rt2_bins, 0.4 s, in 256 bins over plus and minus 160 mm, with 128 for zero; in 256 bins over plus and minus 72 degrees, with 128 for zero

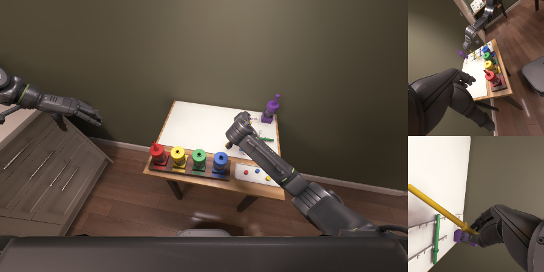R 566 -193 1009, 25 -68 -69, 94 34 1, 8, tips 12 30 105, 18 51 106, 3 51 105, -8 33 56, -18 33 50. L 437 391 1167, 0 1 -100, -26 97 0, 81, tips 13 10 103, 18 -89 104, 3 -90 105, -11 -90 102, -24 -88 86. Base. Head 0 55. Camera 126 2 1558, 57 0 -82, 0 -100 0

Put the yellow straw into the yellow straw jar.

0 103 190 166 92 113 161 255 128 130 128 128 125 126 128 125 128 128 128 128 128 128 128 128 128 128 128 128 128 0 128 128 128 128 128 128 128 128 128 128 128 128 128 128 128 128 128 128 128 128
